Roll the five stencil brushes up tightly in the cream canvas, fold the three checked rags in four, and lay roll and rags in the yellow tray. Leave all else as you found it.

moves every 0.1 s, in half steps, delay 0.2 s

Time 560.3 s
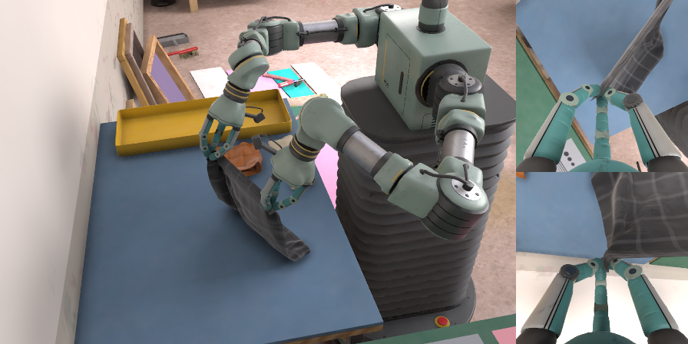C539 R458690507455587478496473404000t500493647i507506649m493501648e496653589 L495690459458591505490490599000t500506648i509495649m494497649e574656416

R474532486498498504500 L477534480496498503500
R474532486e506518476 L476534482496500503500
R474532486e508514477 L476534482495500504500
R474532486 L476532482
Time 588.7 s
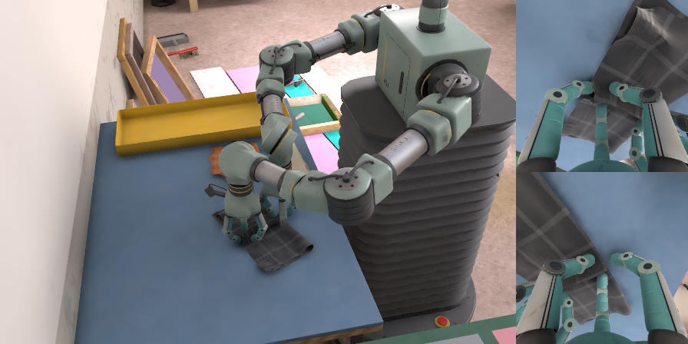C539 R500738501500600500590500457027t500480646i519511647m481512646e503665570 L477738485499600500492500600028t500521646i518490647m479487646e534673444

Rt500504501i496497500m503498501 Lt500495500i495503500m503503500
Rt500504501i496498500m503498501 L505506503t500495500i495503500m504503500
Rt500504500i495498500m503497500 Lt500495500i495503499m503503500
Rt500505500i495497500m504497500 Lt500495500i495503499m503503500
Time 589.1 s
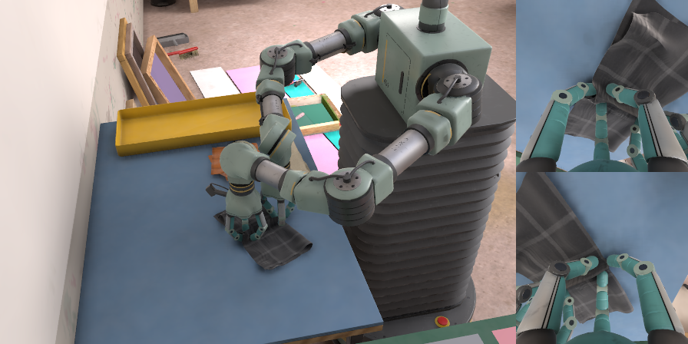C539 R500738500500600500590500457017t500485646i515508647m485509646e503665569 L478738485499600500492500600017t500515647i513493647m484489646e534673444

Rt500505500i494497499m505497500 Lt500499500i495503499m503503500
Rt500505500i494496499m505497500 L502504501t500501500i495503500m504503500
Rt500501500i493496499m505497500 Li495504499m504503500
Rt500503499i496498498m502498499 L502506501i494504499m504503500
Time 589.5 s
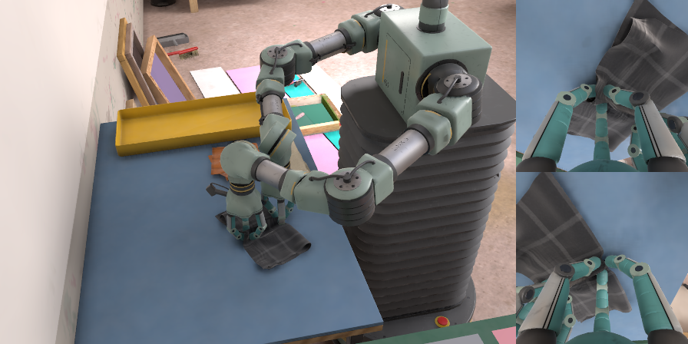C539 R500738500500600500590500457010t500489647i512507648m488507647e503664569 L478738486499600500492500600009t500511647i509494647m487492647e534673444

R501506503t500509495i488493493m510494494 Li493504499m505503500
R501504503t500516492i481490488m518490489 L504506502t500495498i494504496m505503497
Rt500518490i477487484m522488485 Lt500488494i486508490m513507492
Lt500482491i479512484m520511487
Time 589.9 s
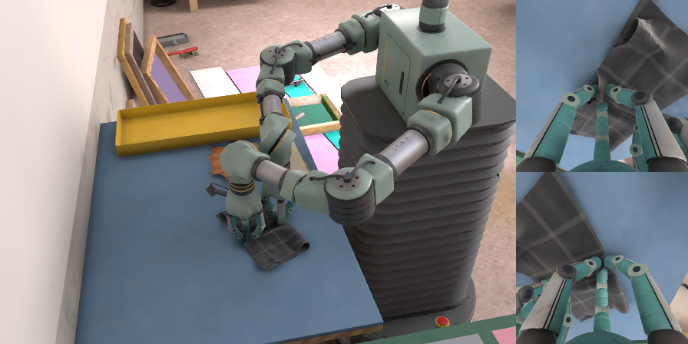C539 R500738500500600500590500457007t500490648i511506648m489506648e503665569 L478738485499600500492500600007t500513647i507496648m488494647e534673444

Ri481492487 L504504502t500481490i478513483m521511486
hold
Lt500484491
hold
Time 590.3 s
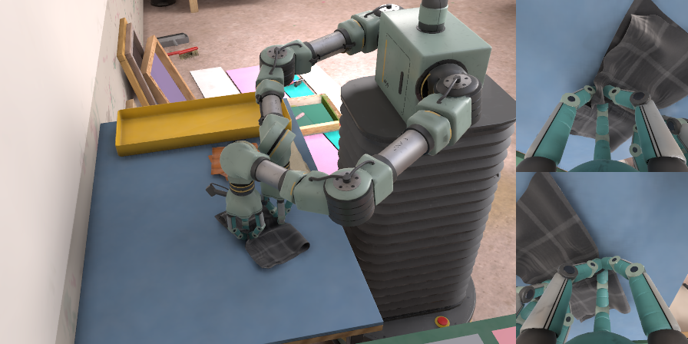C539 R499738500500600499590499457001t500494646i507501645m490507647e503665569 L478738485499600500492500600002t500510646i505496647m490495646e534673444

hold
R503498504 L504498502
R503492504 L504492502
R503484504 L504482502
R504474502 L503474504
R504466502 L501466503
R504462502 L501464503
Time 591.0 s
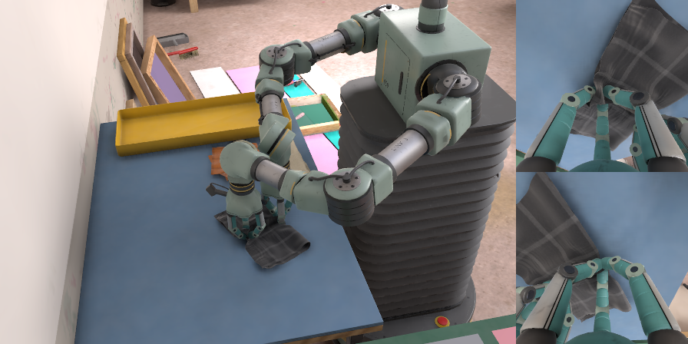C539 R499737500501600500590499457001t500494646i507502645m490507647e503664569 L478737485500600500492500600002t500510646i505497647m490496646e534672444

R503462504 L502460501
R503462504 L502460501
R501462503 L502462501499500497500
R502464501 L504462502
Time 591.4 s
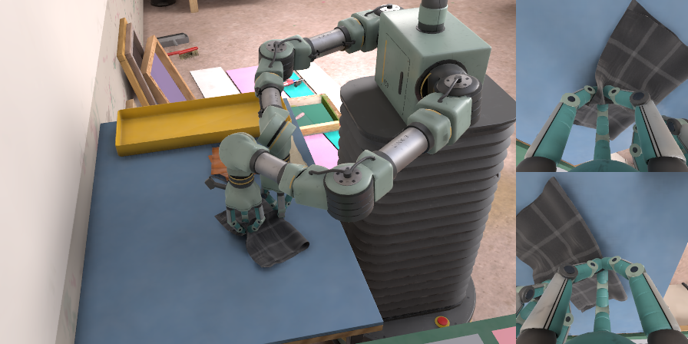C539 R500731500501600500590499457001t500494646i507502645m490507647e503660570 L478731485500600500492500600002t500510646i505497647m490496646e534669443

R501466503 L503466504
R503472504 L501470503
R503478504 L501478503
R503482504 L501482503
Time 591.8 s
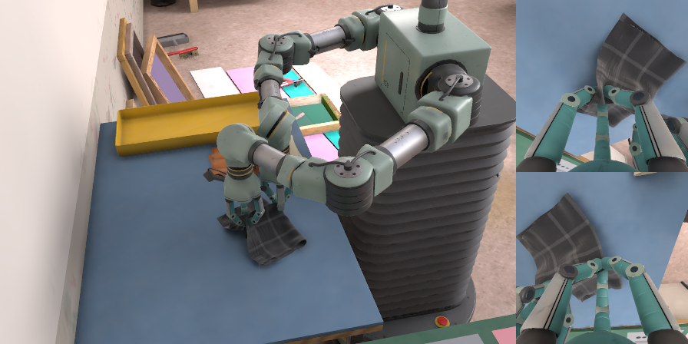C539 R500725500501600500590499457001t500494646i507502645m490507647e503656570 L478725485501600500492500600002t500510646i505497647m490496646e534665443

hold
hold
hold
R502498501
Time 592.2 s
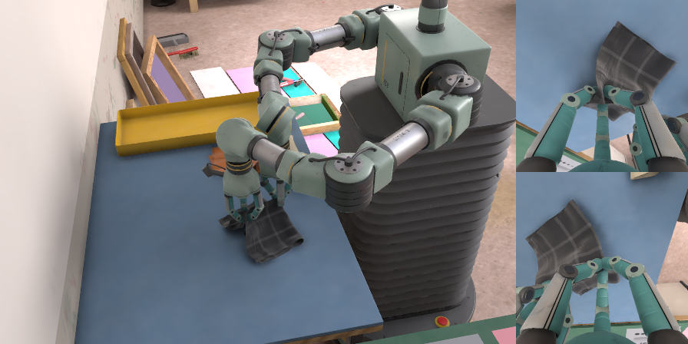C539 R500722500500600500590500457001t500494646i507502645m490507647e503653570 L478722485501600500492500600002t500510646i505497647m490496646e533663443

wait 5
R503496504 L504496502
R503490504 L504490502
R501480503 L502480501
R501470503501498503500 L501470503499498502500
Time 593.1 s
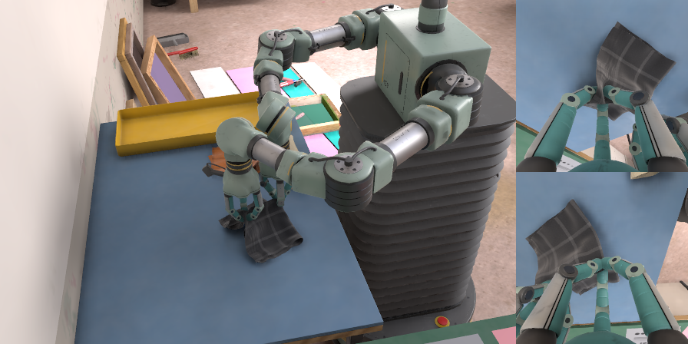C539 R500722500501600500590499457001t500494646i507502645m490507647e503654570 L478722485501600500492500600002t500510646i505497647m490496646e533663443

R500460504 L501460503
R500454504 L501452503502496501500
R497448505500496500500 L499448502502496501500
R492448507500494500500 L496448503501494503500
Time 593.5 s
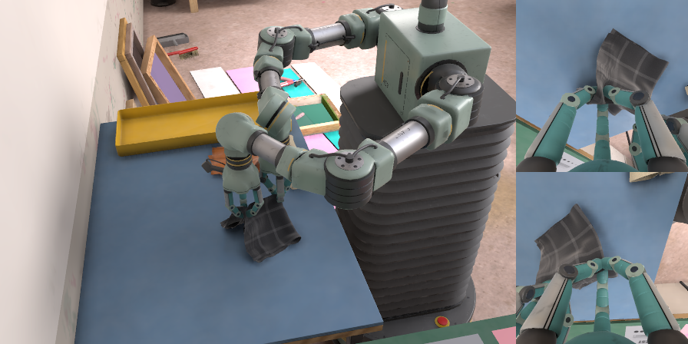C539 R499718500500600500591501458001t500494646i507502645m490507647e503650570 L478718485500600499492501600002t500510646i505497647m490496646e533660443

R485448510499490502500 L494448503499492502500
R478454515499486502500 L487454507499486502500
R470462518500482504500 L482462508498482504500
R463472521500480504500 L478472511499480506500
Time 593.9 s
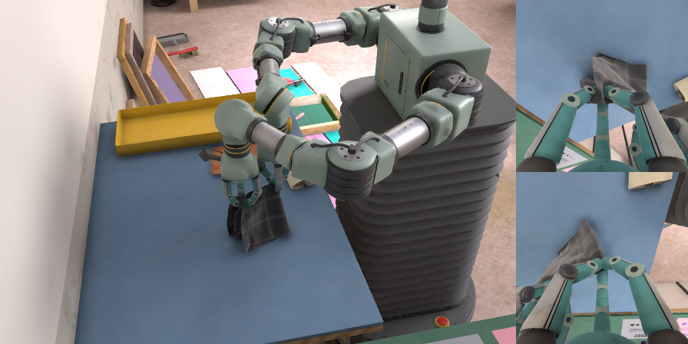C539 R498709501499600500592501461001t500494646i507502645m490507647e503644571 L477709485499600500488500599002t500510646i505497647m490496646e533655443

R460478524499478506500 L476478510499478506500
R457482524499476506500 L475484509501476507500
R457486524501476507500 L474486511501476507500
R457488524501476507500 L473486512501476507500
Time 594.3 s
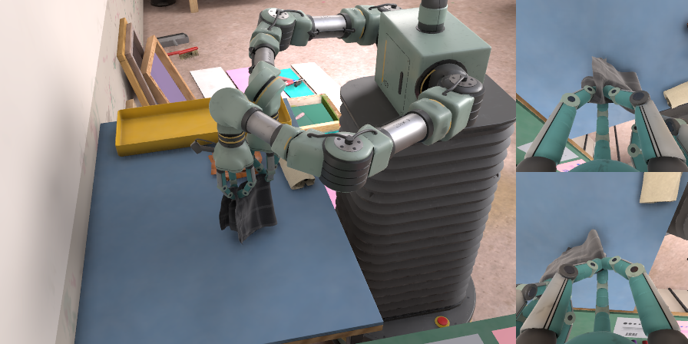C539 R491704504497600500596503472001t500494646i507502645m490507647e503640574 L473704487497600499477500597002t500510646i505497647m490496646e531652446

R456488526501476507500 L474486511499474506500
R456486526501476507500 L475486512500474504500
R456486526502476505500 L475486512502476505500e483510523
R457486524502476505500 L474488511501476507500
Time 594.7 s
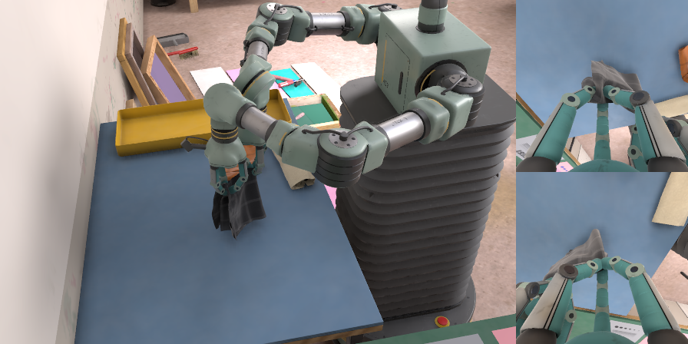C539 R483702508493600499599507487001t500494646i507502645m490507647e502638578 L467702488493600499462498592002t500510646i505496647m490496646e529651449

R457488524501476507500 L475488512501476507500
R457490524501474507500 L474488511501474507500i479513484
R456490526501474507500 L474488513502474508500
R456490526503474506500 L476490514502476508500
